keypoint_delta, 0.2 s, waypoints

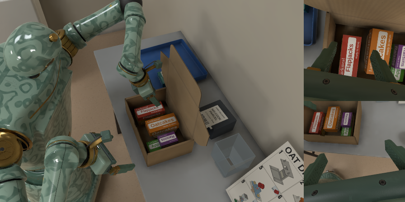R -97 760 402, 56 72 42, 60 0 -80, 110. L 12 870 706, 42 90 10, 26 -2 -96, 64. Base. Camera 1005, 0 79 62, 100 0 0

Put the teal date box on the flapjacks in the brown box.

R500500501500500499500500499 L487503567497493475526498481 B500500500
